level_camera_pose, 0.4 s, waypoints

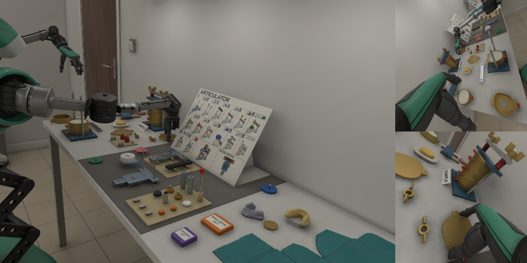R -114 499 1440, 2 100 2, -13 -1 99, 88, tips 14 -4 124, 24 97 127, 6 101 125, -10 43 56, -22 42 51. L -670 251 1692, 0 100 -1, -95 0 32, 96, tips 15 12 123, 24 -106 124, 6 -106 125, -10 -41 66, -21 -39 59. Base. Camera 513, 2 31 95, 100 -6 0
R472625610502600502487499599088t500500500i500500500m500500500r500500500l500500500 L332563673500600499405500532096t500500500i500500500m500500500r500500500l500500500 B500500500

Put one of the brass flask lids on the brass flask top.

R447601609503600500526500597074t502532500i498492501m500485500 L333563673499600499405500532096i500500501l501500500
